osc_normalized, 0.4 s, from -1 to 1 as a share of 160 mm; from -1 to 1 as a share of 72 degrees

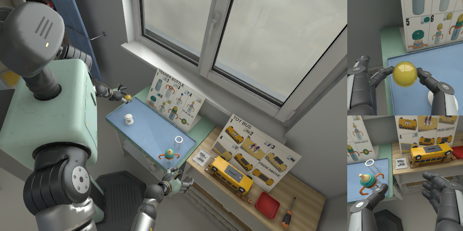R 451 -129 211, 68 40 -62, 51 -86 -1, 76, tips 0 -48 145, 23 46 146, 0 46 147, -23 46 147. L 241 532 124, 69 26 -67, 31 -95 -5, 44, tips 0 32 145, 23 -82 144, 0 -30 146, -23 -80 144. Base. Camera 267 -426 1139, 20 58 -79, 97 -24 7

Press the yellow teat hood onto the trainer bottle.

[-0.002, 0.000, 0.001, 0.000, 0.000, 0.000, -0.22, 0.000, 0.000, 0.000, 0.000, 0.000, 0.000, 0.000, 0.000, 0.000, 0.000, 0.000, 0.000, 0.112, -0.283, 0.422, 0.000, -0.001, -0.107, 0.53, 0.000, 0.000, 0.000, 0.000, 0.000, 0.000, 0.000, 0.000, 0.000, 0.000, 0.000, 0.000, 0.000, 0.000, 0.000]
